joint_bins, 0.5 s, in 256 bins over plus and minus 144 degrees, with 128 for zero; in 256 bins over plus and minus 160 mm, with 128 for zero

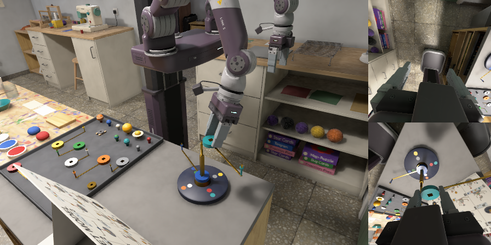R joints 15 49 4 99 -31 38 -46, 433 -357 209, -18 -27 -95, 84 -53 0, 47. L joints -12 17 25 109 0 30 12, 397 118 282, 0 0 -100, 0 -100 0, 94. Torso joints 832. Base. Camera 784 -838 621, -60 62 -51, 74 67 -6

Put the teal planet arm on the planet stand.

129 125 131 133 124 124 132 100 128 128 128 128 128 128 128 255 128 128 128 128
